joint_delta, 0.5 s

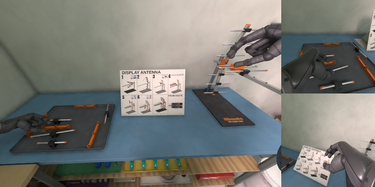R joints 76 33 3 107 73 -99 34, 488 -220 423, 26 64 -72, 86 18 47, 24, tips 15 28 124, 24 66 125, 6 66 125, -10 40 66, -22 39 59. L joints 76 108 -87 92 147 -40 -15, 386 547 92, 20 -62 -76, -95 -31 0, 18, tips 15 -24 124, 15 -70 125, 6 -44 74, -10 -41 66, -22 -39 59. Torso joints 213. Base. Head 9 29. Camera 143 16 516, 80 13 -58, 15 -99 -2

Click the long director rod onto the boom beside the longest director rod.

R500500500500500500500501t500500500m500500500r500500499l500500500 L507490465494520519467499t500500500i500500500m500500500r500500500l500500500 B500500500 E500500
